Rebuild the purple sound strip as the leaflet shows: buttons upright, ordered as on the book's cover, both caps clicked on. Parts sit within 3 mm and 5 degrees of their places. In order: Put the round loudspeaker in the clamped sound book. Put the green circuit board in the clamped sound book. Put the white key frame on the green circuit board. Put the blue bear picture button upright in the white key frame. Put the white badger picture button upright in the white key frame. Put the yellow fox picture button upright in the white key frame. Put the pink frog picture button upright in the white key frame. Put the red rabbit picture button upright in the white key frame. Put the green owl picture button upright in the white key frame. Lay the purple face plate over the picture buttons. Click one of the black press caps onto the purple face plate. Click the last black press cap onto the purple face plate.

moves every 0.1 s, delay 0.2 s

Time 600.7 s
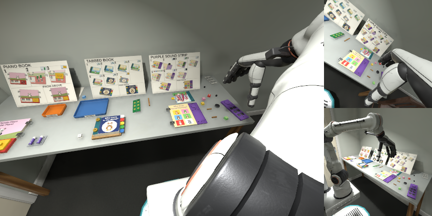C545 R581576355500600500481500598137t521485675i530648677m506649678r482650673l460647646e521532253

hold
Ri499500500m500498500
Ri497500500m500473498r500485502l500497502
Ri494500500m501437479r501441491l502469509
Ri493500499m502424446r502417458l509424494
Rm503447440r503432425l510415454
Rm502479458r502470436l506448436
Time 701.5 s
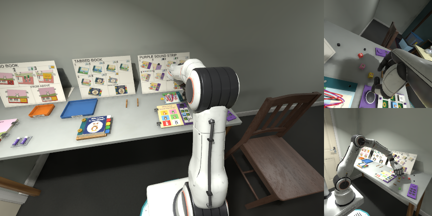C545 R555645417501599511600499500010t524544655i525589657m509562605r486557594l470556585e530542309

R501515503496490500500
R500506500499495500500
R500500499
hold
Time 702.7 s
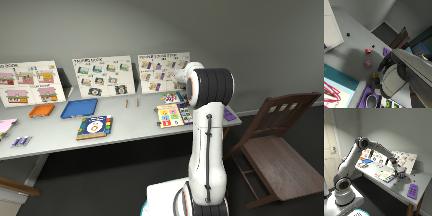C545 R558654419500600500599500517010t524544655i525589657m509562605r486557594l470556585e531546315

hold
hold
Rt500505500i500495500
hold
Rt500505500i500495500
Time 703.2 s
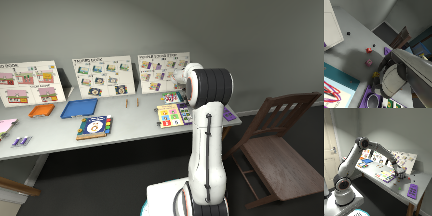C545 R558656419500600500599500517010t524544655i525589657m509562605r486557594l470556585e531546316

Rt500503500i501495500
Rt500499499i500498499
Rt501501498i501497498m500500498r500500498l500500498
Rm500500496r500500496l500500496
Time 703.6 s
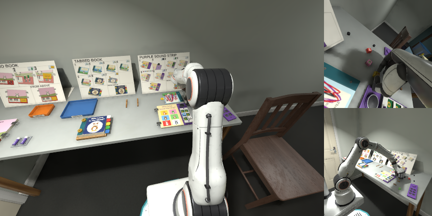C545 R558656419500600500599500517003t524549655i525584657m509562605r486557594l470556585e531546316

Rt501504499i501496499m500500495r500500496
Rt500505499i500496499m500500495r500500496l501501496
Rt500505498i500495498m500500495r500500496l501501496
Rt501506498i501494498m500500496r500501496
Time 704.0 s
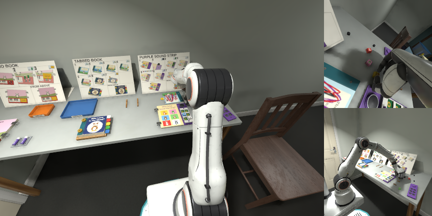C545 R558656419500600500599500517004t525548654i526583656m509562602r486557591l469556582e531546316

R500495499t501507497i501494497m500500496r500501496l500501497
R500487499t501508497i501493497m500500496r500501497l500501497
R496475495t501509497i501492497m500501496r500501497l500501497
R489465487
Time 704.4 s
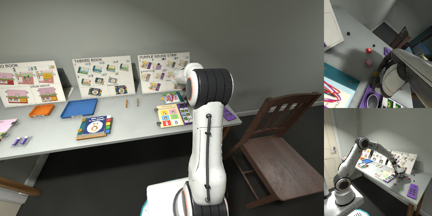C545 R558656419500600500599500517003t524548655i526583657m509562596r486558585l470557577e531546316

R478466476m500501497r499501497l500501498
R468480465
R464494460i502492496m500501498r500502498l500501498
R466505462
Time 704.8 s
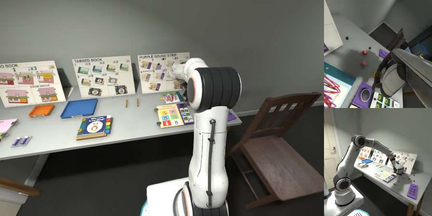C545 R553643414500600501599500517004t524548655i525583657m509563591r486559582l469558574e530541307

R474512471499501500500
R485516482
R495513492
R499507497
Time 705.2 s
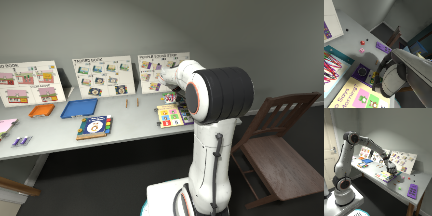C545 R539644399501600502599499517004t524548655i526583657m509564589r486560580l469559572e527536296

hold
hold
R501502498501503501500
R501504498503507502500
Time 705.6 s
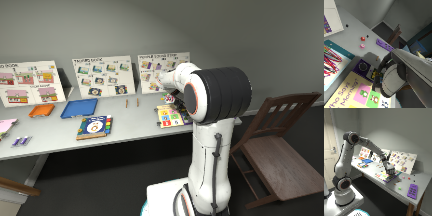C545 R538648397500600501599499516004t524548655i526583657m509564589r486560580l469559572e527537297

R501506498
R501507499
hold
R500501499
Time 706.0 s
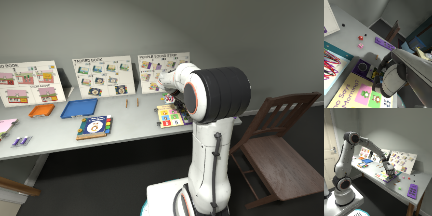C545 R538649397499600503599501510004t524548655i526583657m509564589r486560580l469559572e527537297

hold
hold
R501499499502501499500
R500500499503501499500
R500502499
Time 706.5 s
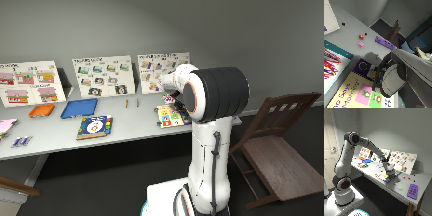C545 R538651397499600503599501510004t524548655i526583657m509564589r486560580l469559572e526537298

R500504499501500499500
hold
R500501499500500500500
hold
